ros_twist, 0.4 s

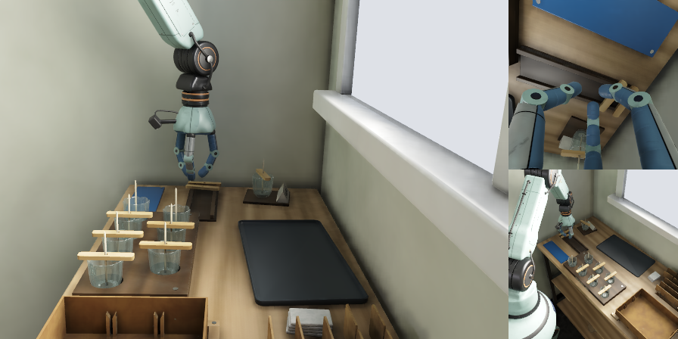R 415 312 70, -1 0 -100, 17 99 -1, 25, tips 0 -26 146, 15 9 147, -15 9 147. Base. Camera 475 -847 390, 6 96 -26, 100 -6 4

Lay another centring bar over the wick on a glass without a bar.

twist: {linear: {x: 0.040, y: 0.104, z: -0.030}, angular: {x: 0.00, y: 0.00, z: -0.06}}
gripper: {position: 0.025}
thumb: {thumb_x: 0.000, thumb_y: 0.000, thumb_z: 0.000}
index: {index_x: 0.000, index_y: 0.000, index_z: 0.000}
middle: {middle_x: 0.000, middle_y: 0.000, middle_z: 0.000}
cmd_vel: {linear: {x: 0.000, y: 0.000}, angular: {z: 0.000}}
